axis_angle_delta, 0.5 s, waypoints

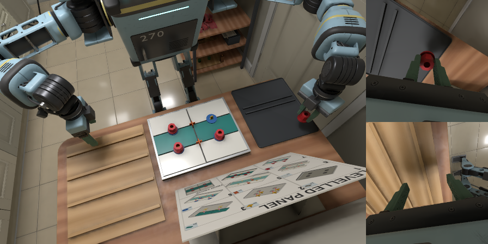R 400 -346 106, 1 1 -100, -100 0 -1, 81. L 569 363 75, 1 0 -100, 97 25 1, 28. Base. Camera 811 -108 701, -50 9 -86, 30 95 -7

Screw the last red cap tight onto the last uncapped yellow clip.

right position: 0.0 0.0 0.0
left position: -3.8 -9.2 0.8; rotation: -0.01 0.01 1.00 48.0; gripper: 0.0
base: 0.0 0.0 0.0
